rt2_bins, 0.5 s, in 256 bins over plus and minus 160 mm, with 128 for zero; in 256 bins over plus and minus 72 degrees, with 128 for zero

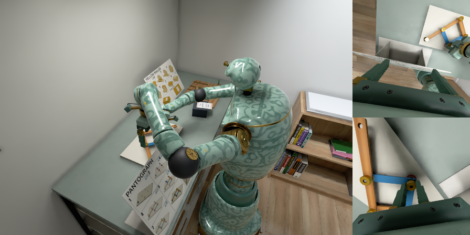R 496 93 65, 0 0 -100, -90 43 0, 24. L 417 343 345, 0 0 -100, 0 -100 0, 110. Base. Camera 62 849 937, 33 -71 -63, -90 -43 1

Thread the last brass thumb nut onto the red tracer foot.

0 128 128 128 128 127 103 170 128 128 128 128 128 128 0 128 128 128
